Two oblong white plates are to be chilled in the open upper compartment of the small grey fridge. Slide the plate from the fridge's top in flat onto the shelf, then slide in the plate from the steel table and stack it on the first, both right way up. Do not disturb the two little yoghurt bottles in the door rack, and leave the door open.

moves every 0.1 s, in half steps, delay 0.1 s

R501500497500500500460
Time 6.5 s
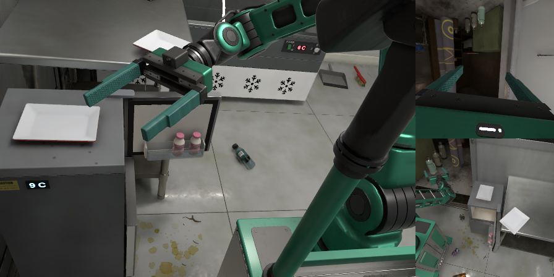C541 R477592352440516422577488438128e596528403

R499502503501500502460
R498508511505502504460
R494518525508506509500
R491530541513508513460
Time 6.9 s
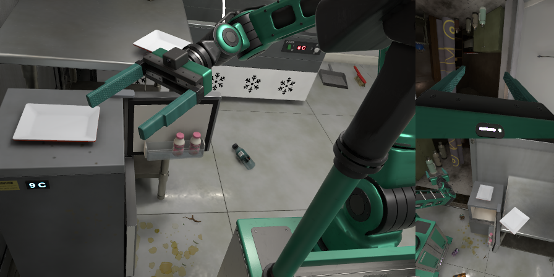C541 R476593354439516423577491437101e596528403

R486544561519510519460
R483554574524512523460
R481560583528514522460
R482564587531514523460
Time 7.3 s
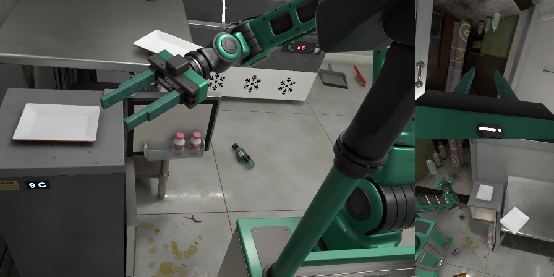C541 R473603368431517430572511431048e596531409

R482564587533514522466
R483566589533512519500
R483564586535512518500
R482566592537512517500
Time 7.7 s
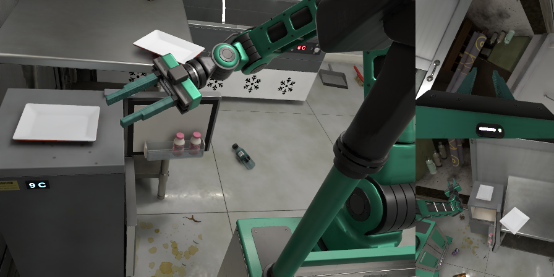C541 R469617386422521441562537431033e595536417

R481566590540510515500
R481566590541510512500
R483564589542510511500
R485566588544508510500
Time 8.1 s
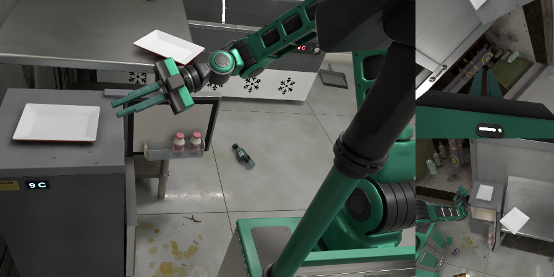C541 R466631405416527453552561441014e593542424

R484568591545506507500
R485566588544506506500
R486566590545504504500
R486566590547502503500
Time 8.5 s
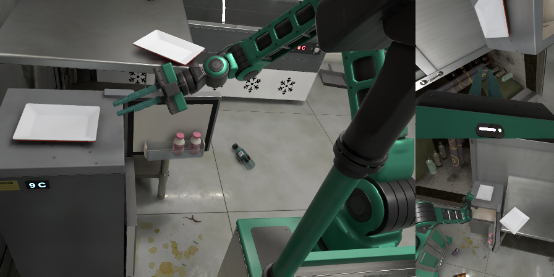C541 R462645424412534466546580461014e589547429

R484566591548502501500
R485566588548500498500
R481570583546500497500
R476578574541500498500
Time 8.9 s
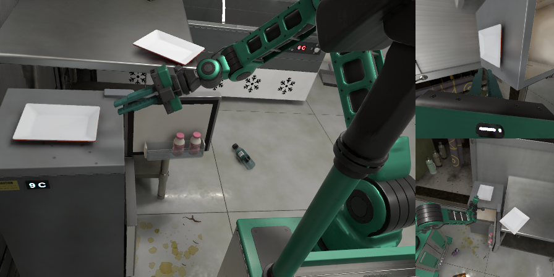C541 R459659443412543479546588490014e585553433

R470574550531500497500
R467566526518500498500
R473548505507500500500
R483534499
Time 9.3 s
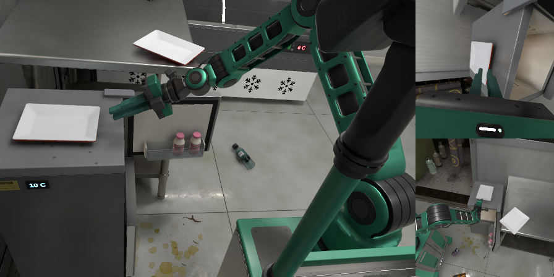C541 R453674452413547486547588507014e576562438

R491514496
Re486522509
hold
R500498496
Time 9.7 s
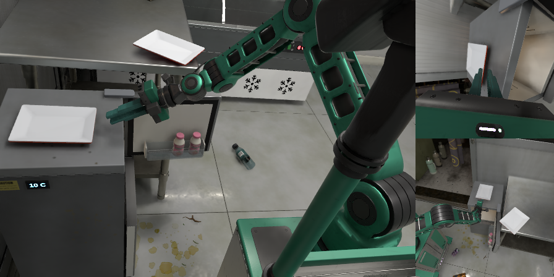C541 R451677452413547487547588507014e573566439

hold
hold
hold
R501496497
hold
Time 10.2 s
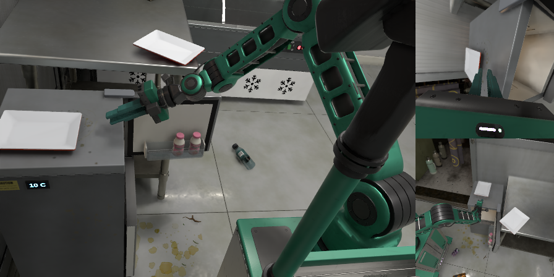C541 R451677452413547487547588507014e573566439

R501496497
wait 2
R492498491
R482500483
R463506471
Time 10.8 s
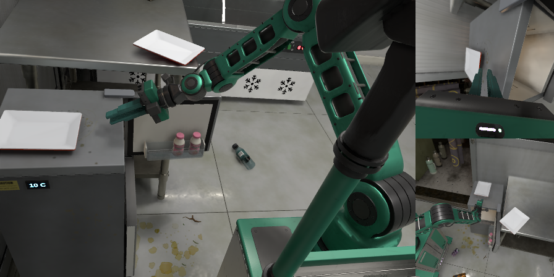C541 R451677452413547487547588507014e573565439

R449508461
R438510451
R435512453
R441516466502500499500
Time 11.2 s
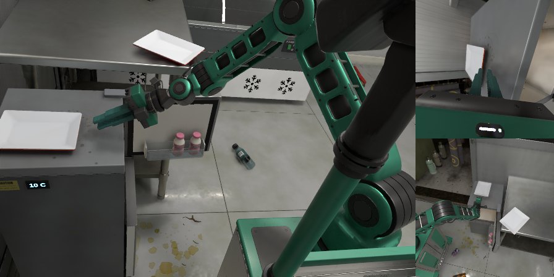C541 R441679445413547486547588507014e566568437

R447514477
R458512486
R469506491
R477504493
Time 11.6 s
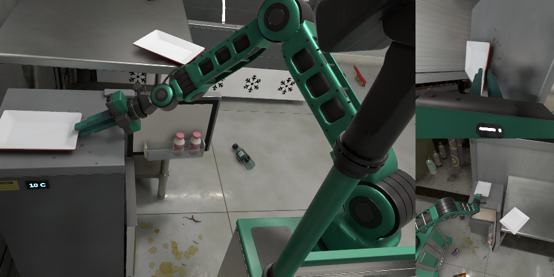C541 R430682440413548486547588508014e558572435

R482500497
R489498498
R496498498
hold
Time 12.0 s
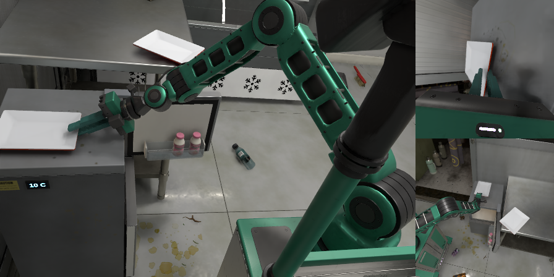C541 R426683439413548487547588507014e556574434

hold
R502498499500500500486
hold
hold
hold
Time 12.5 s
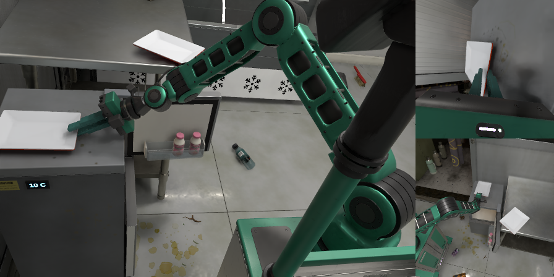C541 R426683439413548487547588507002e556574434

hold
hold
hold
hold
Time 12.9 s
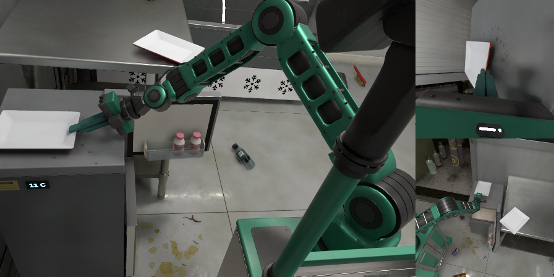C541 R426683439413548487548588507002e556574434

R502490499
R506480498
R511466498499500503500
R513460499
R512464500499500503500
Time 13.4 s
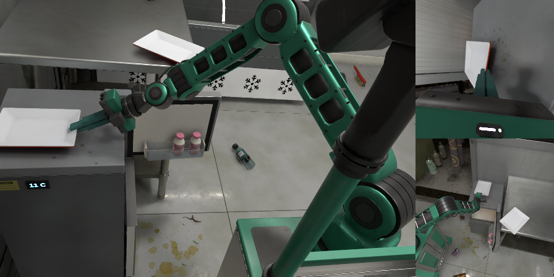C541 R427680439413548487547588507002e557572434

R509474499
R504486500499500503500
hold
hold
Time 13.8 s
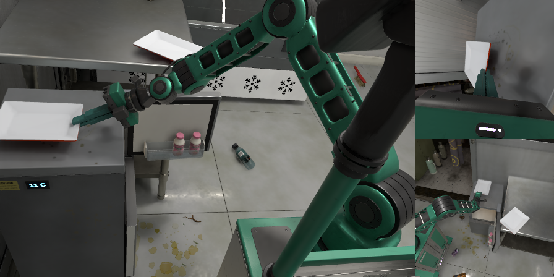C541 R429675440413547486546588507002e560568433

hold
R509496499
R523496502
R548494508
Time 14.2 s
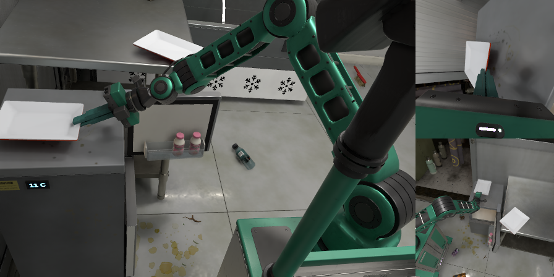C541 R430675440413547486546588507002e560568433

R569496511
R593494517
R603496518
R613494521
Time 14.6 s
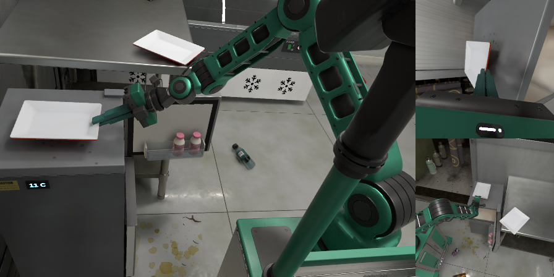C541 R445674443413547487546588507002e568564435

R614496520
R612496519
R615496522e561500525
R610496520
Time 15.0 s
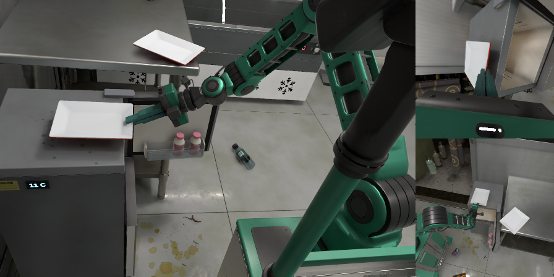C541 R469674448413547487546588507002e582558438

R611500522
R610506525499498503500
R609510523
R610518525499496503500
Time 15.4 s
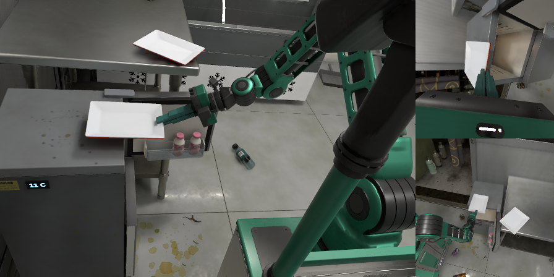C541 R492675452412546486545589507002e596556440

R608524524
R604542526499496503500
R590554523
R572574523500498500500
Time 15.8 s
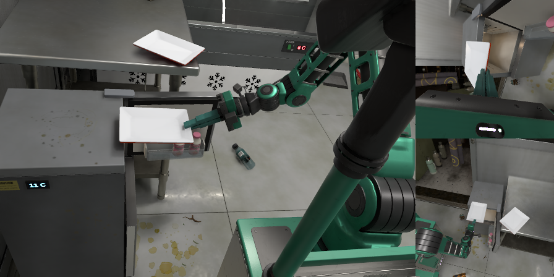C541 R516683459412545483544589508002e612563448

R543582515501498497500
R514582510
R493574504501500497500
R486552500
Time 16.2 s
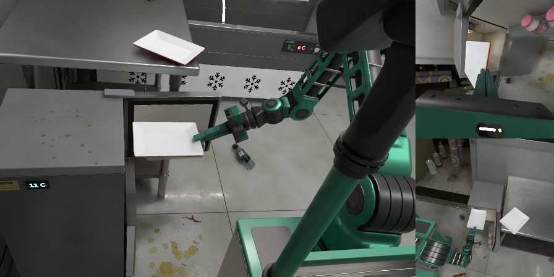C541 R521698461413546482545589509002e614574455

R487530499
R492510498
R496502498
hold
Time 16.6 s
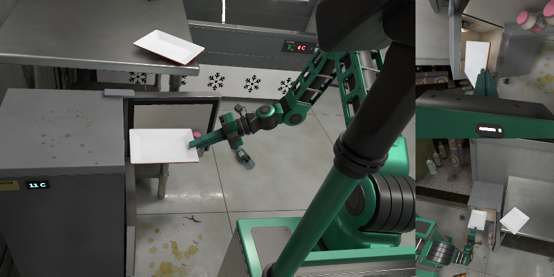C541 R519705461413547483546588509002e612580458

hold
R492500498
R482508497
R464520495
R449528494501500502500
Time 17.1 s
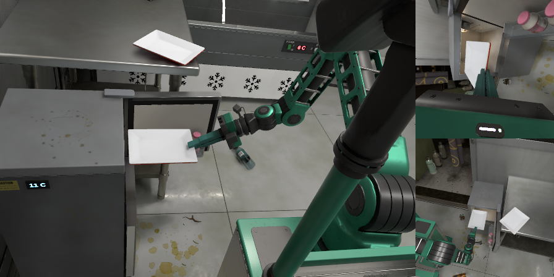C541 R516706461413547483546588509002e609583459

R429538493e447564521
R420544494e439572520
R415548492
R416548494
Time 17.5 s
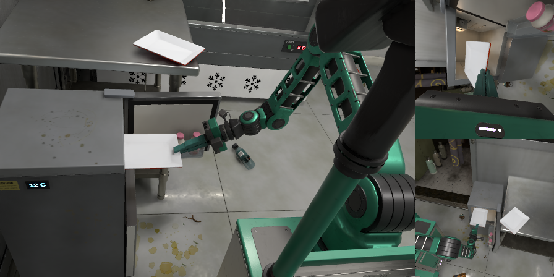C541 R504713460413547483546588509002e601590461

R415546492
R417546493
R413546493
R413548493
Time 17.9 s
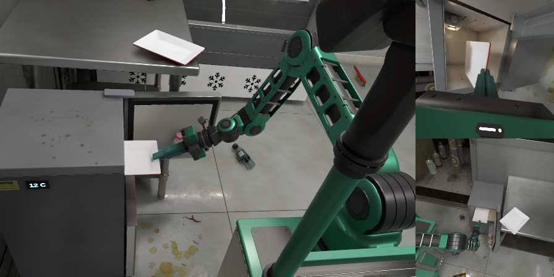C541 R486724459413547482546588509002e589602463

R416546491
R416548491
R415548492
R413548493
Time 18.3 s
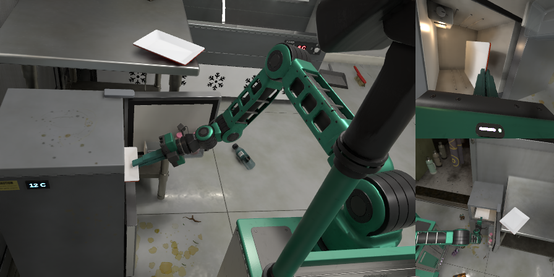C541 R468734458413547483546588509002e577614462

R415546492
R417544493
R419544492
R425542493
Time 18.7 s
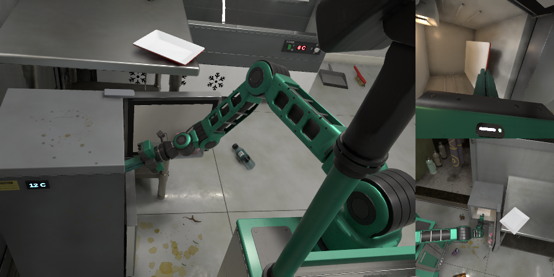C541 R450745457413547482546588509002e566628458

R439536494
R456532494
R476522496500502500500
R488514496
